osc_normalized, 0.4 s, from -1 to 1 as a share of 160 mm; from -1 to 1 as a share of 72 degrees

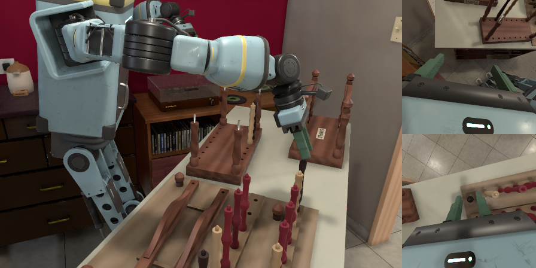R 578 -471 209, 38 -19 -91, -45 -89 0, 32. L 339 351 296, 49 -42 -76, -64 -77 0, 110. Base. Camera 265 -1178 585, 7 90 -42, 100 -7 2

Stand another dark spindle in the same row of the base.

[0.000, -0.002, -0.045, 0.000, 0.000, 0.000, 0.41, 0.000, 0.000, 0.000, 0.000, 0.000, 0.000, -1.00, 0.000, 0.000, 0.000]
